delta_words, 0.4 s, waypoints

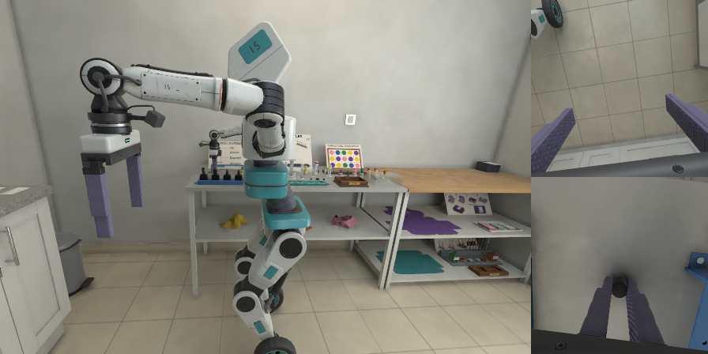R -321 447 1589, 0 100 0, -6 0 100, 20. L -282 224 462, 0 100 0, 9 0 -100, 128. Base. Camera 469, 1 28 96, 100 -4 0

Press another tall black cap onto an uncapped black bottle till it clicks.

R left 1 up 28 near 2 close 19 B500500500
